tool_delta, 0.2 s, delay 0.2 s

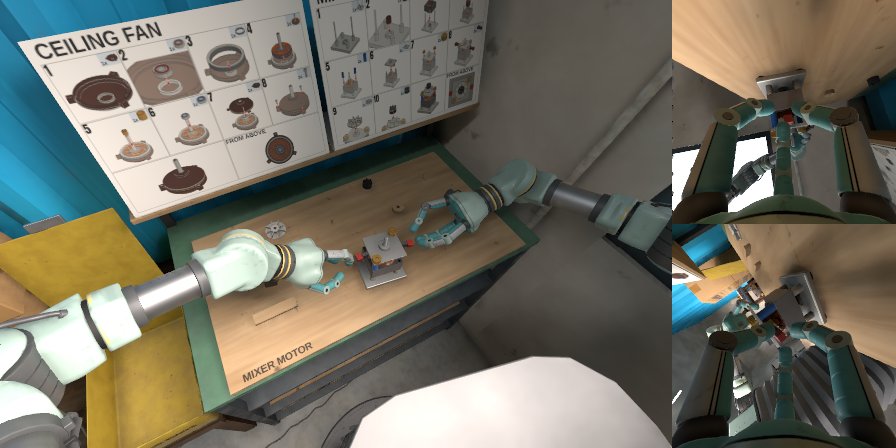R 187 582 378, -85 41 -32, 50 46 -73, 24, tips 0 -21 147, 17 7 147, -18 12 146. L 2 581 303, 64 70 32, -60 19 78, 24, tips 0 19 146, 17 -11 147, -17 -11 147. Base. Camera 683, -1 82 58, 100 1 0

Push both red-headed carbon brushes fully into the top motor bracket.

R499505499515481503499t500501500i500502500m501498500 L500500500500500395499t500500500i500501499m500501500 B500500500
